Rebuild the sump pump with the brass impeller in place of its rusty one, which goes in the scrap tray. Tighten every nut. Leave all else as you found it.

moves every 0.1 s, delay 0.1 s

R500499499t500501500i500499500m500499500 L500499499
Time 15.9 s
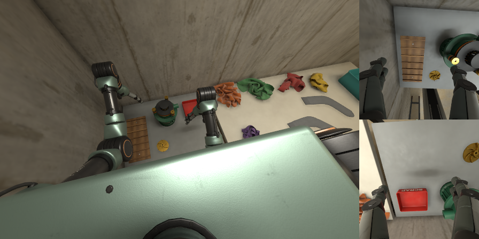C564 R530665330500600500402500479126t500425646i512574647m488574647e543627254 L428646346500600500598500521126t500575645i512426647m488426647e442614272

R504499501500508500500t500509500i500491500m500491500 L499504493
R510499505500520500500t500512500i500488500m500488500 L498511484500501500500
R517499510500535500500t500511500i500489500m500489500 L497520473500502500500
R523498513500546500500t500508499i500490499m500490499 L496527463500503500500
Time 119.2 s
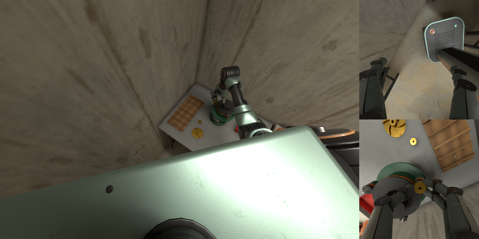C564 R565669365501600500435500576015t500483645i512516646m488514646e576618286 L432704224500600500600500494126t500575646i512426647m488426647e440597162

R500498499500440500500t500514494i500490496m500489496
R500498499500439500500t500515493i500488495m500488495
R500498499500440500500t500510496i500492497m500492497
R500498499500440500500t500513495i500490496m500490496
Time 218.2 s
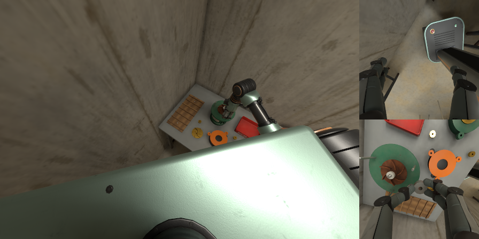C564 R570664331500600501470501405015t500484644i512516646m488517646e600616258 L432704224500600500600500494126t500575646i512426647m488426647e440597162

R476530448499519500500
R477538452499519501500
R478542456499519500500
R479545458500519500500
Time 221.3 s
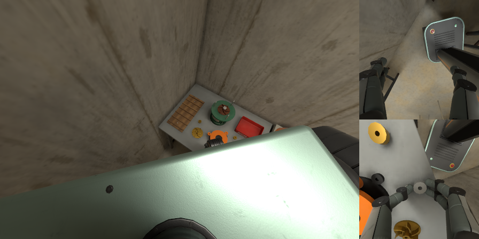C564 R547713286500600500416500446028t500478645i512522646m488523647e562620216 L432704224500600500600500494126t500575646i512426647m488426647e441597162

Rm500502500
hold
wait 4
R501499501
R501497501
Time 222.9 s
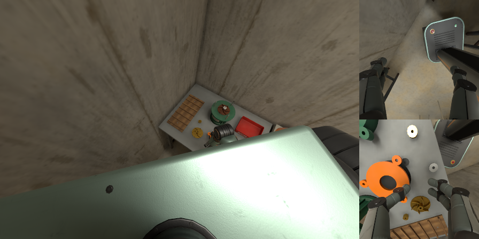C564 R555688302500600501416500446035t500473645i512526646m488526647e577622226 L432704224500600500600500494126t500575646i512426647m488426647e440597162

R521452546
R521453546
R521457546
R523460550
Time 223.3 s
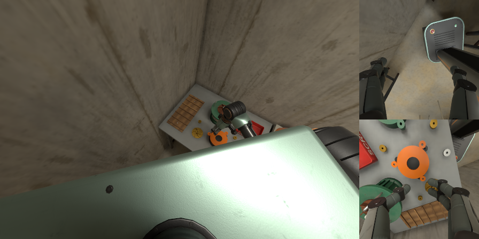C564 R564669320500600500416500446035t500473645i512526646m488526647e595619248 L432704224500600500600500494126t500575646i512426647m488426647e440597162

R524471554
R526481559
R525495557
R524505552
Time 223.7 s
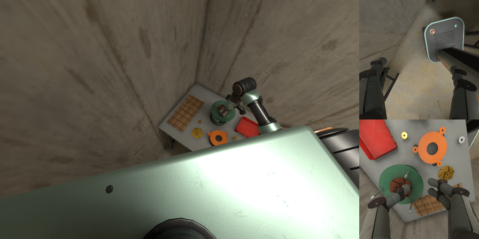C564 R575661343500600500416500447035t500473645i512526646m488526647e599614268 L432704224500600500600500494126t500575646i512426647m488426647e440597162

R519510542
R514510531
R508507517
R504503507
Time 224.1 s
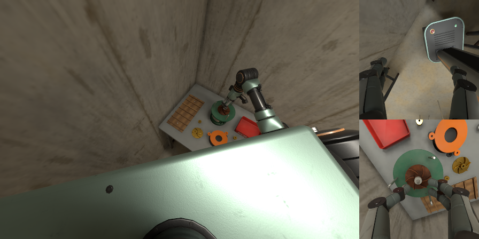C564 R581664356500600500416499446035t500473645i512526646m488526647e596614277 L432704224500600500600500494126t500575646i512426647m488426647e440597162

hold
hold
hold
hold
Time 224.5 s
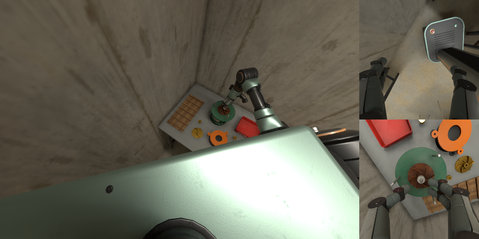C564 R582665357500600500416500446035t500473645i512526646m488526647e595614279 L432704224500600500600500494126t500575646i512426647m488426647e440597162

hold
R499499499
hold
R499499499
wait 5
R499508499500501500500t500502500i500499500m500498500
R498516499t500510497i500492498m500491498
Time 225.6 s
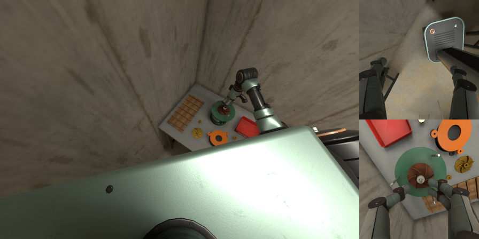C564 R582666357500600500415500447035t500473645i512526646m488526647e594614279 L432704224500600500600500494126t500575646i512426647m488426647e440597162

R497522499t500503500i500498500m500497500
R498522499t500512496i500490497m500489497
R499519499t500496502i500502501m500503501
R500514499m500503501
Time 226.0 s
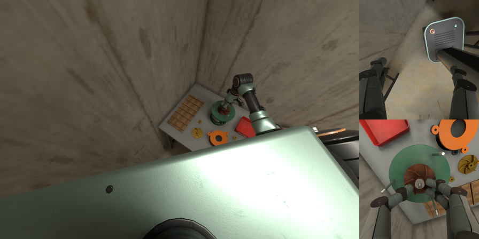C564 R581674357500600500415500447020t500482643i512519645m488518645e591616278 L432704224500600500600500494126t500575646i512426647m488426647e440597162

R499508499
hold
hold
hold
hold
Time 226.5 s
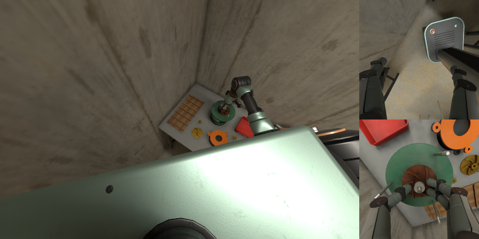C564 R581677357500600500415500447030t500475646i512523646m488523647e590617278 L432704224500600500600500494126t500575646i512426647m488426647e440597162

hold
R501498500
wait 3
Rt500505500i500496500m500495500
hold
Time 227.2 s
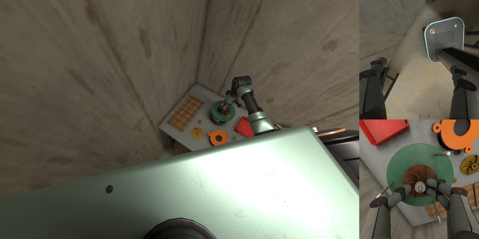C564 R581677357500600500415500447029t500476646i512523646m488522647e590616278 L432704224500600500600500494126t500575646i512426647m488426647e440597162

Rt500505500i500496500m500495500
Rt500505500i500496500m500495500
Rt500505500i500496500m500495500
Rt500505500i500496500m500495500
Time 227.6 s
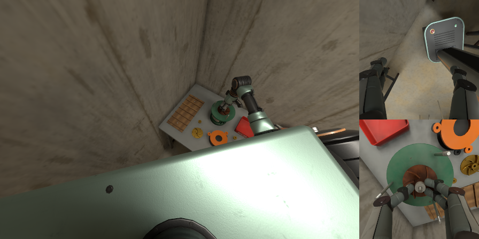C564 R581677357500600500415500447017t500483646i512518646m488516647e590616278 L432704224500600500600500494126t500575646i512426647m488426647e440597162

Rt500505500i500496500m500495500
Rt500500499i500496501m500500499
Rt500506498i500497499m500495498
Rt500517492i500489495m500487494
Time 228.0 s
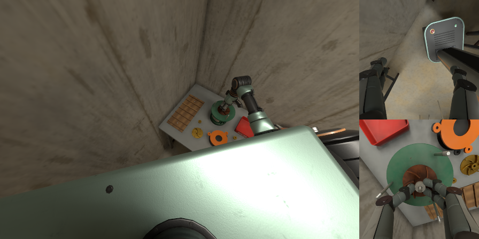C564 R581677357500600500415500447015t500483646i512516647m488515647e590616278 L432704224500600500600500494126t500575646i512426647m488426647e440597162

Rt500525488i500484492m500481492
Rt500519491i500487494m500485494
R500493499
R500482499
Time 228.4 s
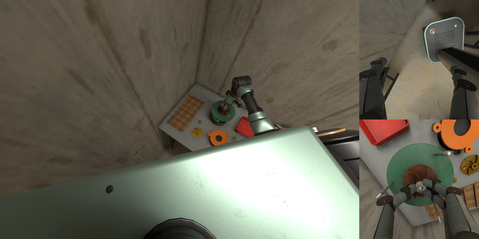C564 R581676357500600500415500447009t500487645i512514646m488513646e590616278 L432704224500600500600500494126t500575646i512426647m488426647e440597162

R500474499
R499472499
R501475495
R502480488500499500500
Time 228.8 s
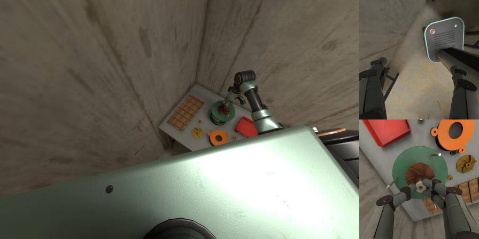C564 R581666356500600500415500447009t500487645i512514646m488513646e594614278 L432704224500600500600500494126t500575646i512426647m488426647e440597162

R506485475500497500500
R508486462500496500500
R508490450500495500500t500518491i500486494m500485494
R507498440500494500500t500520490i500484493m500483493
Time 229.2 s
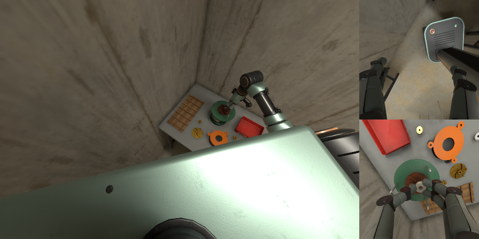C564 R584661342501600501418501443009t500487645i512514646m488513646e609607267 L432704224500600500600500494126t500575646i512426647m488426647e440597162

R505510438500493501500t500523488i500482492m500481492
R503524439499493501500t500524487i500481492m500480491
R502536446499493501500
R504543453499494500500t500521489i500483493m500482492
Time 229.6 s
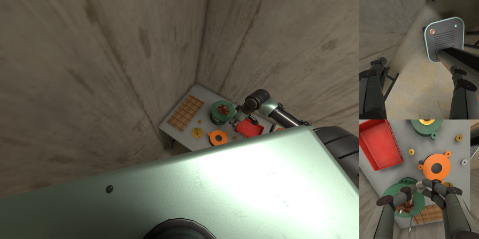C564 R585669319500600501424500435009t500488644i512514646m488513646e624593252 L432704224500600500600500494126t500575646i512426647m488426647e440597162

R508545455500493500500t500516493i500487495m500486495
R512545456500493500500
R516541456500494500500
R517534460500495500500t500516492m500486494
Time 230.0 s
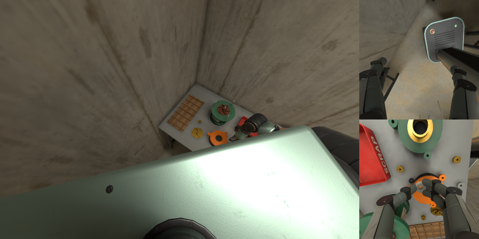C564 R588686302500600501430500429009t500487645i512514646m488513646e623593240 L432704224500600500600500494126t500575646i512426647m488426647e440597162

R515526465500495500500
R511519474500496500500
R507510485
R503504494
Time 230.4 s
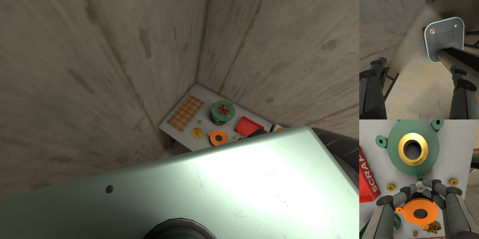C564 R594696290500600501434501425009t500487645i512514646m488513646e621591231 L432704224500600500600500494126t500575646i512426647m488426647e440597162

hold
hold
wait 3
R498499501
hold
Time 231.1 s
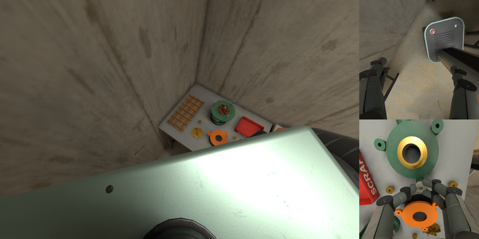C564 R594696289500600501434501425009t500487645i512514646m488513646e621591230 L432704224500600500600500494126t500575646i512426647m488426647e440597162

hold
hold
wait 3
R498507501
R497514502
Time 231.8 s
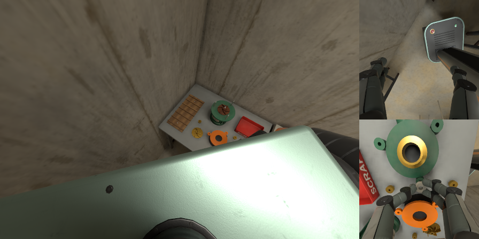C564 R594697289500600501434500425009t500487645i512514646m488513646e620592230 L432704224500600500600500494126t500575646i512426647m488426647e440597162

R497517502
R498515502
R499511501
R499508500
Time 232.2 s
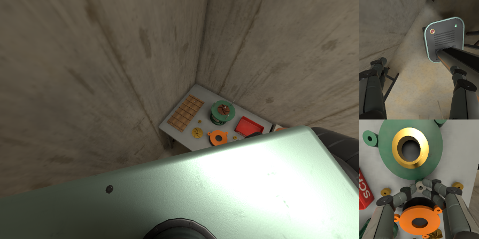C564 R593703289500600501434500425009t500487645i512514646m488513646e615598228 L432704224500600500600500494126t500575646i512426647m488426647e440597162

R500504500
Rt500519491i500486495m500484493
Rt500522489i500485494m500482492
Rt500524487i500483493m500481491
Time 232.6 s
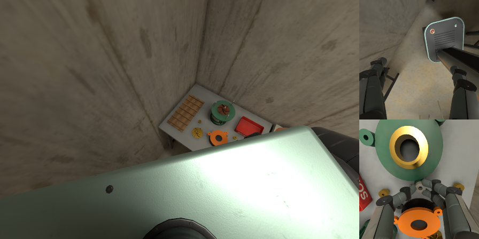C564 R593704290500600501434500425009t500487645i512513644m488512646e614600228 L432704224500600500600500494126t500575646i512426647m488426647e441597163

Rt500519491i500487495m500485494
Rt500506498i500495499m500495499
Rt500499500i500501500m500501500
Rt500498500i500502501m500502500
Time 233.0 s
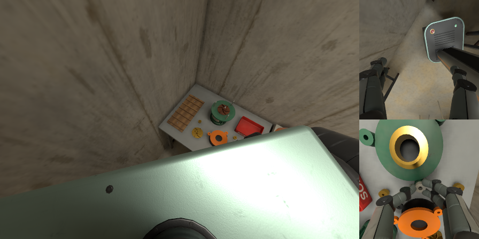C564 R593704290500600500434500425011t500485645i512513644m488513647e614600228 L432704224500600500600500494126t500575646i512426647m488426647e440597163

Rt500497500i500503501m500504500
Rt500497499i500505501m500504499
Rt500489500i500514503m500512500
Ri500518503m500510500
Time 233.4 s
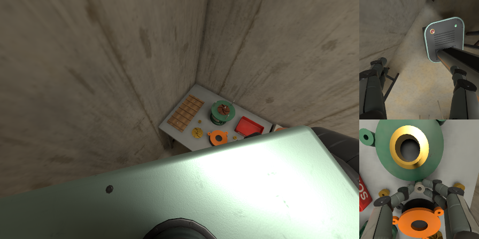C564 R593704290500600501434500425017t500482645i512514643m488517646e614600228 L432704224500600500600500494126t500575646i512426647m488426647e440597162

Ri500520504
Rt500498500i500513502
Ri500499500
Ri500494500
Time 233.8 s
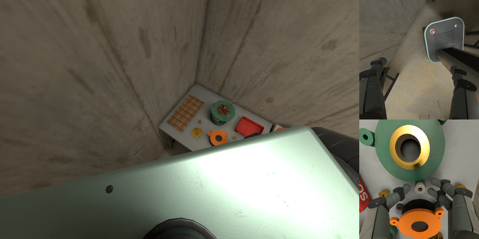C564 R593705289500600501434500425039t500473645i512532647m488526646e613600227 L432704224500600500600500494126t500575646i512426647m488426647e440597162

hold
hold
hold
R499497500
R499495500
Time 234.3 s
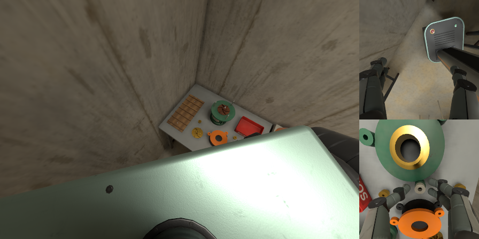C564 R593705289500600501434501425036t500473645i512526647m488526646e613600227 L432704224500600500600500494126t500575646i512426647m488426647e440597162

R499489501
R499483503
R498478510
R497476518499502500500
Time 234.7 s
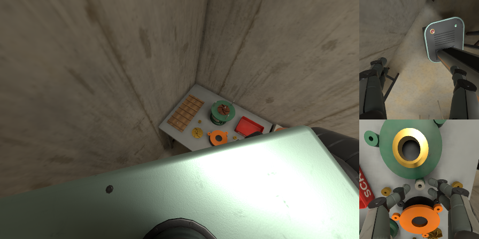C564 R593700290500600501434501425036t500473645i512526647m488526646e618596230 L432704224500600500600500494126t500575646i512426647m488426647e440597162

R495470528500503500500
R494463536500504500500
R493457542500505500500
R492454545500505500500
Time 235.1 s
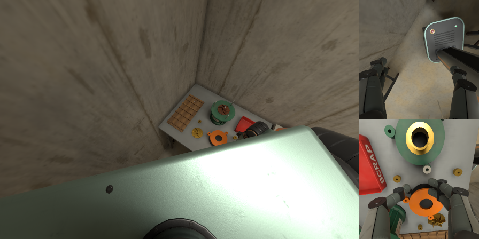C564 R592689300500600501431501427036t500473645i512526647m488526646e623591238 L432704224500600500600500494126t500575646i512426647m488426647e440597162

R492454546500505500500
R492456547500505500500
R491461550500505500500
R489467553500505500500
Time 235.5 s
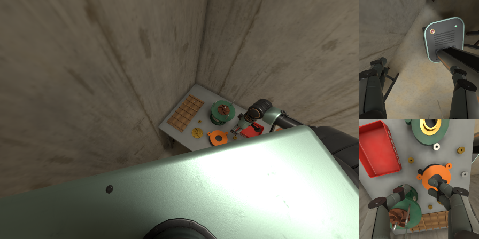C564 R589670318500600501426501432036t500473645i512526647m488526646e627587253 L432704224500600500600500494126t500575646i512426647m488426647e440597162

R487479557500505500500
R485490559500505500500
R483501555500504500500
R484508548500503499500
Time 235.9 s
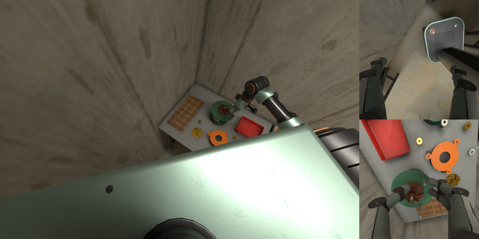C564 R585661342499600500422500438036t500473645i512526647m488526646e611606267 L432704224500600500600500494126t500575646i512426647m488426647e440597162

R487510536501503499500
R491508524
R497505511
hold
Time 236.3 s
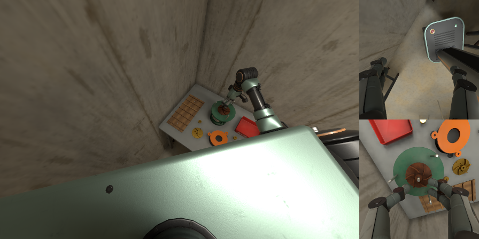C564 R580664357500600500419500441036t500473645i512526647m488526646e594614279 L432704224500600500600500494126t500575646i512426647m488426647e441597161

hold
hold
hold
hold
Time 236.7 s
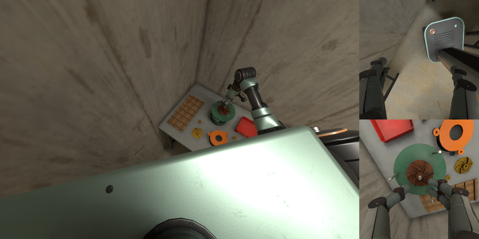C564 R580665358500600501419500441036t500473645i512526647m488526646e593614280 L432704224500600500600500494126t500575646i512426647m488426647e440597162

R500499499
hold
R501499498
hold
R500499499
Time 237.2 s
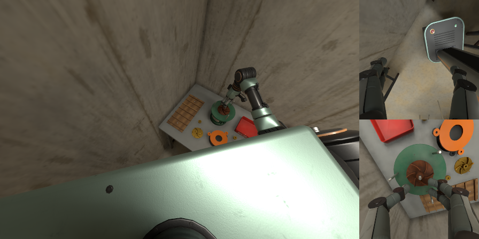C564 R580665358500600501419500441036t500473645i512526647m488526646e593614280 L432704224500600500600500494126t500575646i512426647m488426647e440597162

hold
hold
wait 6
R499510499
R498521499500501500500
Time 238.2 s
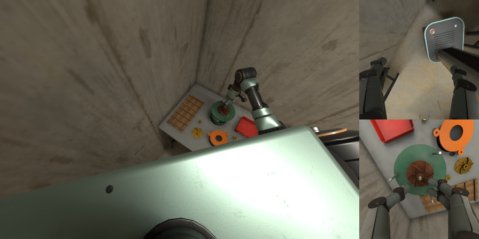C564 R580665358500600501419500441036t500473645i512526647m488526646e593614280 L432704224500600500600500494126t500575646i512426647m488426647e440597162

R497529499
R497528500
R498525499
R499520499
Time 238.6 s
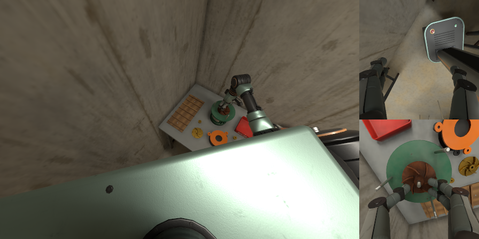C564 R579678358500600500419500442036t500473645i512526647m488526646e588617279 L432704224500600500600500494126t500575646i512426647m488426647e440597162

R500510499
R500503500
hold
hold
Rt500504500i500496500m500496500
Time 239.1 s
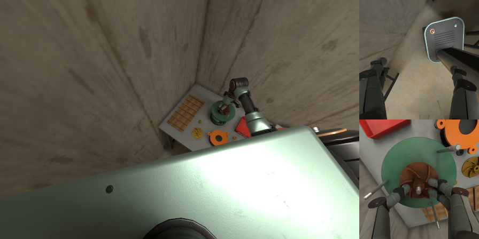C564 R579680358500600501419500442035t500473645i512526647m488526646e587617279 L432704224500600500600500494126t500575646i512426647m488426647e440597162

Rt500505500i500495500
Rt500499500m500496500
Rt500498500i500495500m500496500
Ri500501500m500496500
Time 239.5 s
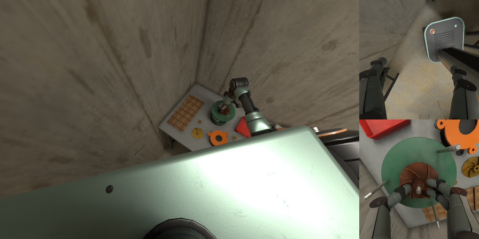C564 R579680358500600501419500442031t500473646i512522647m488522646e587617279 L432704224500600500600500494126t500575646i512426647m488426647e440597162

Ri500501500m500496500
Rm500496500
Rm500496500
Rm500496500
